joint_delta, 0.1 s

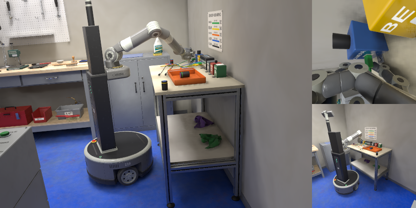R joints 40 61 58 97 -4 -12 128, 852 123 915, 78 46 -42, -31 -30 -90, 20, tips 0 -17 163, 30 -53 62, 0 27 180, -30 -54 60. Torso joints 660. Base. Camera -405 -2129 1274, 33 89 -30, 93 -37 -8

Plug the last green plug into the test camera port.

R501499500501500500500485t500501499i500501500m500496497r500501500 B500500500
